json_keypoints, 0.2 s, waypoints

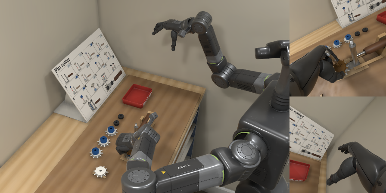R 598 -182 332, 39 -1 -92, 92 0 39, 96, tips 15 -12 123, 21 106 124, 4 106 125, -13 107 122, -28 104 102. L 456 232 60, 7 -26 -96, -97 -26 0, 23, tips 15 -19 124, 14 -70 125, 6 -44 70, -10 -40 62, -21 -39 56. Base. Camera -148 914 1100, 47 -61 -64, -78 -62 1
{"right": {"points": [551.5, -181.1, 443.1, 544.2, -182.0, 310.0, 651.2, -181.6, 354.7], "thumb": [15.0, -12.1, 123.1], "index": [21.1, 105.7, 124.2], "middle": [4.0, 106.3, 125.3], "ring": [-12.5, 106.7, 121.6], "little": [-28.1, 104.4, 102.2]}, "left": {"points": [447.7, 263.7, 175.8, 435.6, 226.8, 60.3, 476.8, 237.9, 60.3], "thumb": [14.9, -19.3, 124.3], "index": [14.3, -70.2, 125.1], "middle": [6.2, -43.8, 69.7], "ring": [-9.6, -40.0, 61.7], "little": [-20.7, -39.3, 55.9]}, "base": [0.0, 0.0, 0.000]}

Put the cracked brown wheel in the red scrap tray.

{"right": {"points": [550.9, -181.2, 442.0, 543.4, -182.1, 309.0, 650.5, -181.7, 353.5], "thumb": [14.9, -12.0, 123.1], "index": [21.1, 105.6, 124.2], "ring": [-12.6, 106.7, 121.6]}, "left": {"points": [447.5, 263.2, 232.5, 442.4, 228.2, 116.9, 469.6, 235.5, 117.0], "thumb": [16.8, -44.3, 118.2], "index": [18.2, -46.0, 118.0], "middle": [6.2, -43.8, 65.3], "ring": [-9.5, -40.4, 57.5], "little": [-20.5, -39.3, 53.4]}, "base": [-0.2, -0.4, -0.001]}
